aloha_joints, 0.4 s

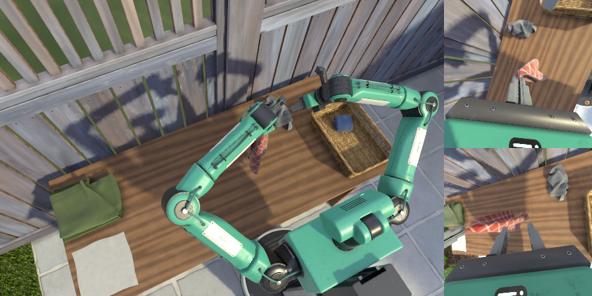R joints 121 43 -82 107 105 -86 70, 545 -127 1305, 39 28 -88, 4 -96 -29, 38. L joints 131 31 -96 101 111 -75 -14, 556 39 1301, 38 -28 -88, -93 -12 -35, 2. Torso joints 636. Base. Camera 75 438 2326, 39 -19 -90, -43 -90 1
[2.278, 0.536, -1.676, 1.767, 1.935, -1.305, -0.238, 0.02, 2.113, 0.746, -1.437, 1.866, 1.838, -1.492, 1.224, 0.35, 0.636, 0.000, 0.000, 0.000]

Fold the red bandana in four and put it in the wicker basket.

[2.286, 0.549, -1.653, 1.752, 1.943, -1.313, -0.253, 0.00, 2.017, 0.932, -1.386, 2.040, 1.751, -1.315, 1.058, 0.37, 0.636, 0.000, 0.000, 0.000]
